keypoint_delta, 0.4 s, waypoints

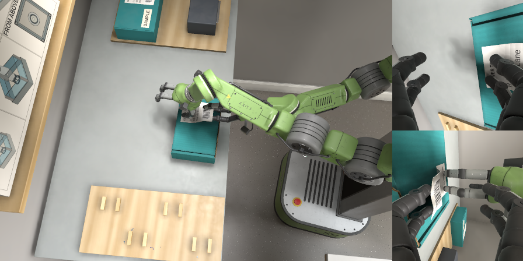R 47 1155 498, -96 26 13, -25 -97 3, 72, tips 19 -44 147, 18 43 147, -18 44 147, -18 -47 146. L -79 1174 526, -45 88 18, 81 48 -33, 90, tips 19 53 146, 18 -53 147, -18 -53 147, -18 53 146. Base. Camera 1287, 0 94 34, 100 0 0

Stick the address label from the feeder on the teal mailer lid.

R525490504506507499500518500t500501500i500500500m500500500r500502500 L499507499504502500497497502t500501500i500500500m500499500r500505500 B500500500
